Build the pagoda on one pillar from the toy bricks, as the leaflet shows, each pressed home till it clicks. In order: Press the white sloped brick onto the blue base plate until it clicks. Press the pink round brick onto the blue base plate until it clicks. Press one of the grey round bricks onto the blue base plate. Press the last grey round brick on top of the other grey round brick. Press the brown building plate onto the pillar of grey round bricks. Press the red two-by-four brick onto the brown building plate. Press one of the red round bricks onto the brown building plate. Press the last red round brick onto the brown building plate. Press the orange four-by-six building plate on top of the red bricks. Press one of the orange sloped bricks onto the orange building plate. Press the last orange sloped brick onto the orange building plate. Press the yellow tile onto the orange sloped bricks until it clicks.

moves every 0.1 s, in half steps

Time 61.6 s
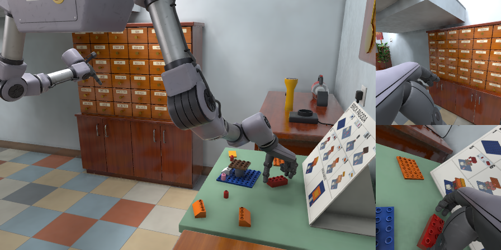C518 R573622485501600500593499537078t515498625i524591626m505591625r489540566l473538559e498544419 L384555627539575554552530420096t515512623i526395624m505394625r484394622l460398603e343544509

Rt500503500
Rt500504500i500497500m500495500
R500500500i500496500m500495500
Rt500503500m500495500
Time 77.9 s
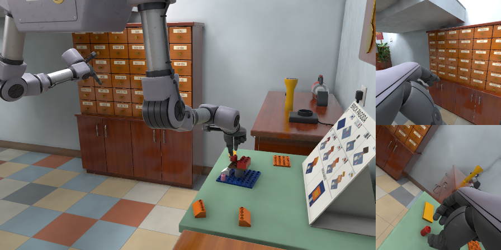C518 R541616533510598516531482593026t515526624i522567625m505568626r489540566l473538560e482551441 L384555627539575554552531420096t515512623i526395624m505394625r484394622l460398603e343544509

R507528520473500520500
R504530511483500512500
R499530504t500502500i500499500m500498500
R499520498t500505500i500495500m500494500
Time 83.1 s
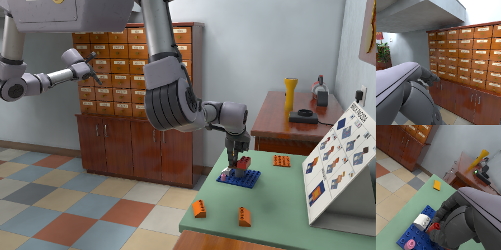C518 R534610495497600504532497595007t515534624i521559626m505554625r488543556l472540551e488540404 L384555627539575554552530420096t515512623i526395624m505394625r484394622l460398603e343544509

hold
R501502496
R504502499
R504502501
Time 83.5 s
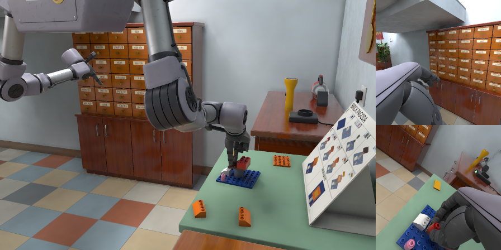C518 R534610495497600504532497595007t515534624i521559626m505554625r488543556l472540551e488539404 L384555627539575554552530420096t515512623i526395624m505394625r484394622l460398603e343544509

R501504502
R498508500
R496510499
R496508499
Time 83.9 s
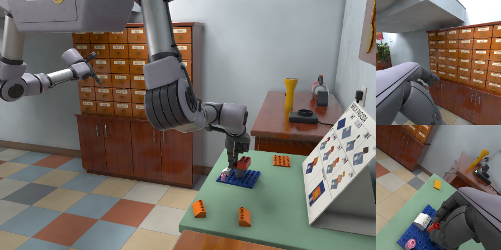C518 R534611495497600504532497595007t515534624i521559625m505554625r488543556l472540551e487540404 L384555627539575554552530420096t515512623i526395624m505394625r484394622l460398603e343544509

Rm500498499
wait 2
R498504500t501506499i500496499m500499500
R500502500t500499500i500499500m500499500
R500500500i500501500m500501500
hold
Rt500500499i500501500m500502500
R498498500t500499500i500501500
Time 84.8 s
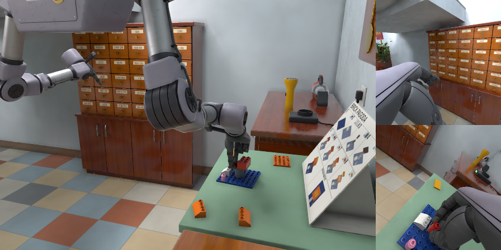C518 R534611495497600504532497595011t515532624i522560626m505556625r488543556l472540551e487540404 L384555627539575554552530420096t515512623i526395624m505394625r484394622l460398603e343544509

R498482500t500495500i501505500m500506500
R500464500t500492501i501508500m500513500r500498505l500499504
R502448500t500494500i501506500m500511500r500499505
R502444500t500498500m500506500r500499505l500499504
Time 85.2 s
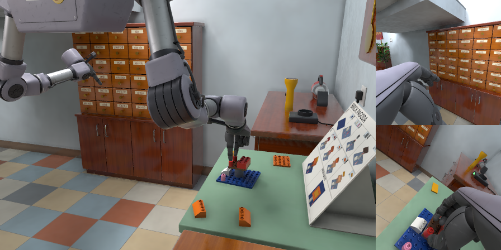C518 R534603495497600504532497595027t514525624i522567626m505567625r488541560l473539554e489538401 L384555627539575554552530420096t515512623i526395624m505394625r484394622l460398603e343544509

R500460500r500499505l500499504
Rr500499505l500499504
Rr500499504
hold
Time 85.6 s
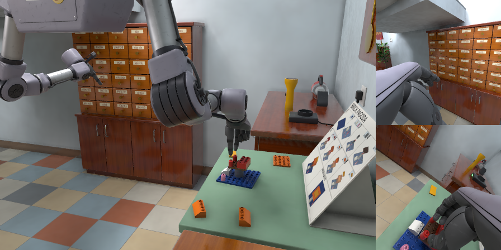C518 R534600495497600504532497595026t515526624i522567626m505568625r489540565l473538559e492536399 L384555627539575554552530420096t515512623i526395624m505394625r484394622l460398603e343544509

Rl500500501
B508504500
B520511500
B535520500
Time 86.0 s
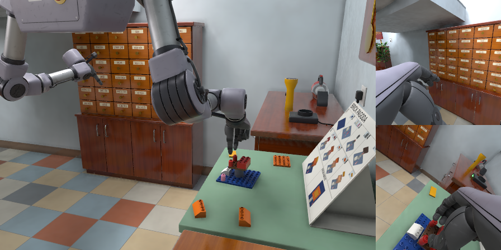C518 R534600500497600504532497595026t515526624i522567626m505568625r489540566l473538559e492536403 L384555632539575554552530420096t515512623i526395624m505394625r484394622l460398603e343544512

B545526500
B550529500
B549528500
B543524500
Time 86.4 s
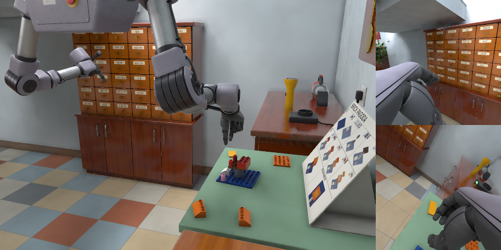C518 R533600524497600504532497595026t515526624i522567626m505568625r489540566l473538559e491536425 L383555656539575554552531420096t515512623i526395624m505394625r484394622l460398603e342544535

B530517500
B516509500
hold
hold
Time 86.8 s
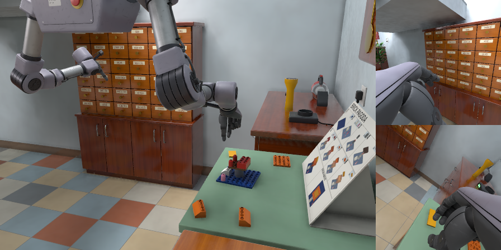C518 R533600530497600504532497595026t515526624i522567626m505568625r489540566l473538559e490536435 L382555662539575554552530420096t515512623i526395624m505394625r484394622l460398603e342544545

hold
hold
hold
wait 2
Rt500498501i500503501m500498499
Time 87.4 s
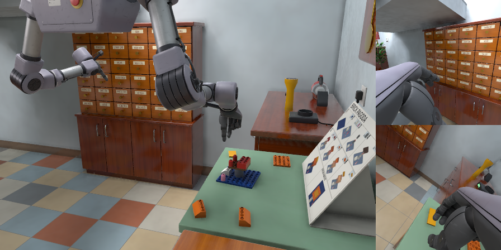C518 R533600530497600504532497595026t515526624i522567626m505568625r489540566l473538559e490536434 L382555662539575554552530420096t515512623i526395624m505394625r484394622l460398603e342544544

Rt500489502i501514502m500488491
Rt500475501i502527501m500479475
Rt501468499i503530499m500478462
Rt500472497i502524497m500490464
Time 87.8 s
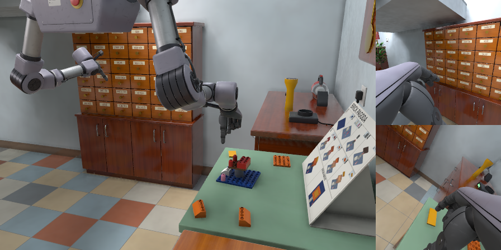C518 R533600530497600504532497595057t515498626i525597627m505544593r489540566l473538559e490536435 L382555662539575554552530420096t515512623i526395624m505394625r484394622l460398603e342544544

Rm500497478
Rt500493498m500499490
Rm500499494
Rm500500496
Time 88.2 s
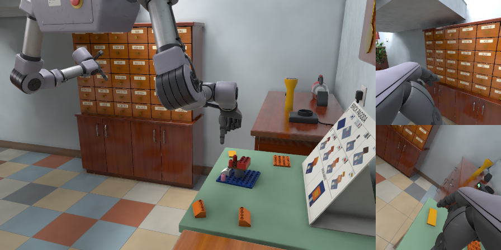C518 R533600530497600504532497595071t515487623i526604625m505543576r489540566l473538559e490536435 L382555662539575554552530420096t515512623i526395624m505394625r484394622l460398603e342544544

Rt500501500i500499500
R506502499500510498500t500504501i499496500
R513506499501526494500t500507501i499493500
R519510498504536491500t500509501i499493499
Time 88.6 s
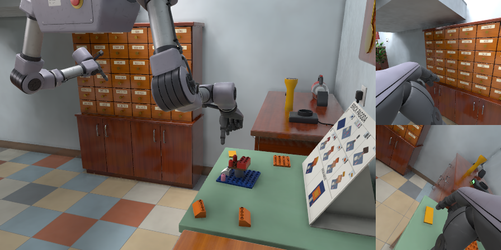C518 R535600530500600505543496590062t515493624i525596627m505543574r489540566l473538559e488537435 L382555662539575554552530420096t515512623i526395624m505394625r484394622l460398603e342544544

R525512498505540489500t500511501i499494499
R533512498505538489500t500511498i499494497
R539514499507538489500t500511493
R542518498506538491500t500506495i500495495
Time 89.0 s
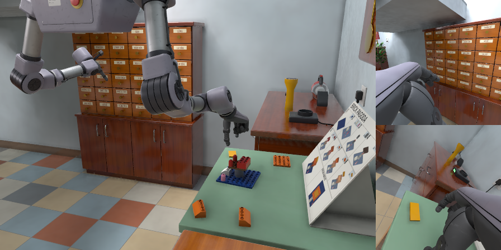C518 R542603529509599508565488576043t515507621i524588624m505543574r489540566l473538559e481540439 L382555662539575554552530420096t515512623i526395624m505394625r484394622l460398603e342544544

R542518498506538491500t500504494i500495494
R544516498508538492500t500504501i499494499m500500499
R544518498509538490500t500500499i500500499m500500499
R546518497509538490500t500502500i500498500
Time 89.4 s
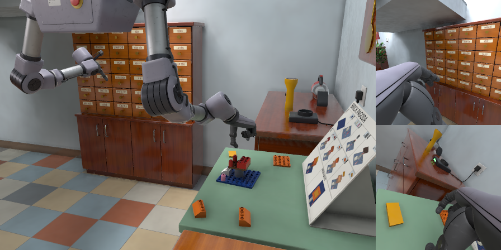C518 R551607529517598510581481555038t515510619i524583620m505543574r489540566l473538559e480543444 L382555662539575554552530420096t515512623i526395624m505394625r484394622l460398603e342544544

R546518497510538492500t500507498i499493498m500500498r500500498l500500499
R546516499512538493500t501513498i499487497m500500497r500500497l500500497
R544518496512538493500t500497499i500503499m500500501r500500501l500499500
R542518498512536493500t500497500i500503500m500500501r500500501l500500501
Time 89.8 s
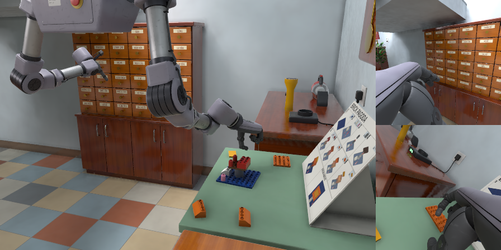C518 R561610528524596512591473530030t516515617i523578618m505543573r489540565l473537558e482545450 L382555662539575554552530420096t515512623i526395624m505394625r484394622l460398603e342544544

R544518498514538493500t500491500i501509500m500500503r500500502l500500502
R546518499516538494500t500496499m500500501
R546518497516538494500
R546518497516536494500
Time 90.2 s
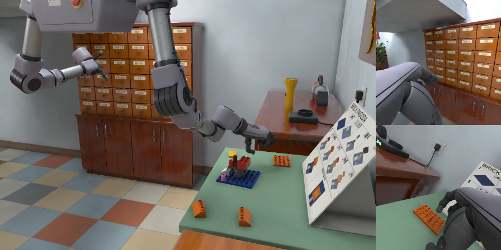C518 R570614528532593515594467502038t515510616i524584618m505543574r489540566l473538559e486548458 L382555662539575554552530420096t515512623i526395624m505394625r484394622l460398603e342544544

R544516498516536494500
R538514497516534494500
R533514498518536494500
R527512498518534494500
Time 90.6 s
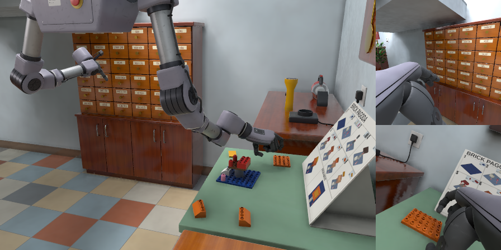C518 R578617527540590517590464475039t515510616i524584618m505543574r489540566l473538559e490549467 L382555662539575554552530420096t515512623i526395624m505394625r484394622l460398603e342544544

R523510499519534496500
R516506500513524497500
R508504500507512498500
hold
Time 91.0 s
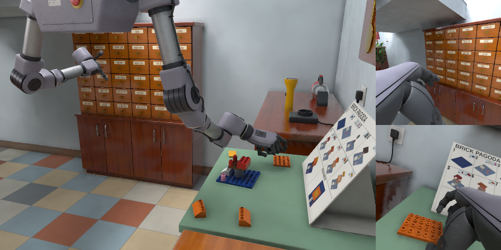C518 R581618527545588518585465460039t515510616i524584618m505543574r489540566l473538559e492549473 L382555662539575554552530420096t515512623i526395624m505394625r484394622l460398603e342544544

R499500498
hold
R500500500500500502500t500499501
R508504502496500509500t500497504i500503504
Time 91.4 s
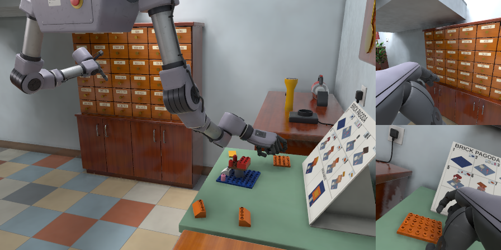C518 R581618527544588518585466460039t515509617i524584618m505543574r489540566l473538559e492549473 L382555662539575554552530420096t515512623i526395624m505394625r484394622l460398603e342544544

R519508505491500520500
R531510509487500528500t500498503
R534514512486500532500
R532516512486500534500
